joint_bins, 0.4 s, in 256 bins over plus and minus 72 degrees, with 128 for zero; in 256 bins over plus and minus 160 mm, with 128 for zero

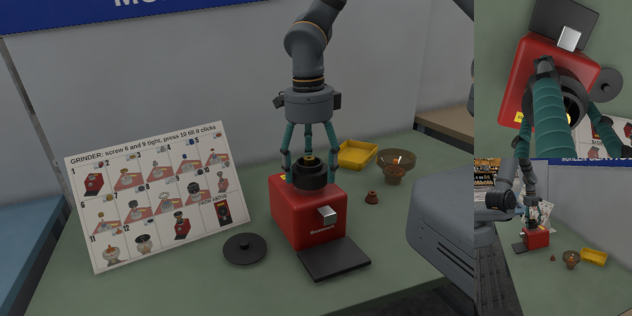R joints 21 -68 27 118 -9 40 152, 422 186 183, -1 1 -100, -91 42 1, 91. Torso joints 834. Base. Camera -139 465 542, 88 -18 -44, -25 -96 -12

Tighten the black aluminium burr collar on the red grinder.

128 128 129 127 127 128 85 182 128 128 128 128
